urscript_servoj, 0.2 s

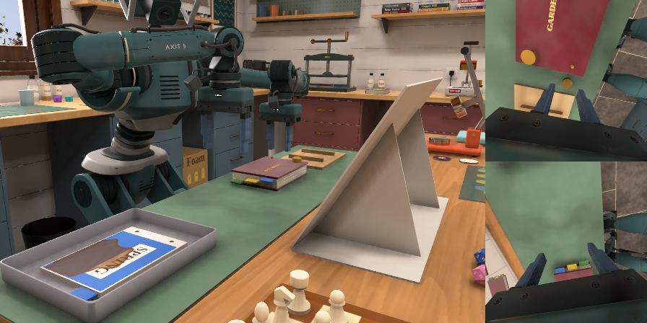R joints 103 55 -92 112 100 -95 -32, 417 -232 122, 0 1 -100, -100 1 0, 80. L joints 82 33 -78 114 86 -99 168, 392 96 62, 0 0 -100, -100 2 0, 42. Torso joints 262. Base. Camera 871 -941 291, -49 84 -23, 86 50 1
servoj([1.7953, 0.9647, -1.6071, 1.9521, 1.7518, -1.6561, -0.5658]) # right
rq_move(69) # right
servoj([1.4289, 0.5799, -1.3693, 1.9844, 1.5084, -1.7347, 2.9353]) # left
rq_move(158) # left
set_torso([0.262])
set_base([0.000, 0.000, 0.0000])

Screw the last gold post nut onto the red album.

servoj([1.4272, 0.5848, -1.3677, 1.9949, 1.5096, -1.7361, 2.9498]) # left
